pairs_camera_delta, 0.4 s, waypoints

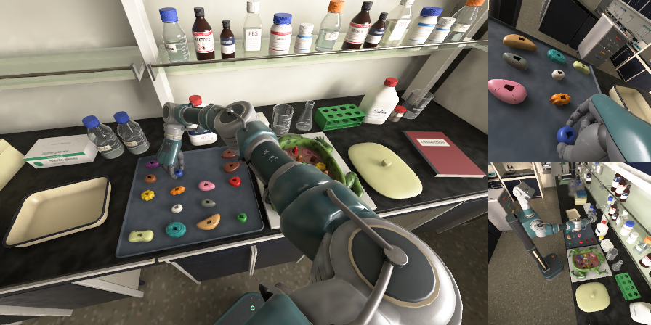R -257 37 720, -1 65 76, -33 71 -62, 15, tips 15 26 125, 15 68 125, 7 44 66, -10 41 59, -22 40 54. Base. Head -38 49. Camera 599, 0 -65 -76

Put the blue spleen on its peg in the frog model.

position x=+20 y=-27 z=-37 rotation rx=+0.0 ry=+3.4 rz=+4.0 grip=-15 thumb thumb_x=+0 thumb_y=+6 thumb_z=-1 index index_x=+1 index_y=-6 index_z=-2 middle middle_x=+0 middle_y=+0 middle_z=+0 ring ring_x=+0 ring_y=+0 ring_z=-1 little little_x=+0 little_y=-1 little_z=+0 | base forward=+0 left=+0 turn_left=+0.0 | head pan=+0.2 tilt=+0.0
